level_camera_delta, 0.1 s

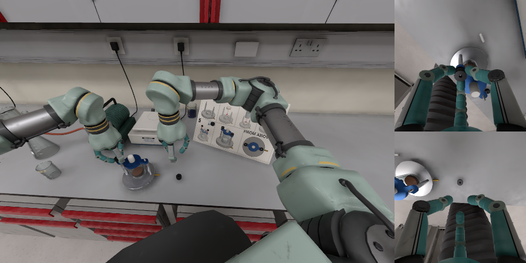R -81 373 319, 0 100 0, 87 0 -49, 34, tips 0 -25 147, 22 12 147, -22 12 147. L -314 417 329, 0 100 0, 12 0 99, 22, tips 0 19 146, 16 -10 146, -17 -8 146. Base. Head -24 40. Camera 551, 0 65 76, 100 0 0

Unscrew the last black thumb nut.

R500500500500500500501t500500500i500500500m500500500 L499496500500573500505t500503500i503499500m498498500 B500500500
